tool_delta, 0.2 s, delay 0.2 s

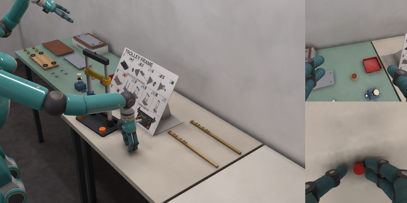R -108 1047 1357, 0 100 0, 49 0 -87, 29, tips 0 -24 145, 12 23 147, -12 23 146. L -451 681 2000, 72 63 28, 36 0 -93, 105, tips 0 62 146, 12 -60 146, -12 -60 146. Base. Camera 1823, 0 52 86, 100 1 0

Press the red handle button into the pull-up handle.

R501502501500500500484t500509500i500494500m500493500 L500500500500500500501t500501500i500501500m500501500
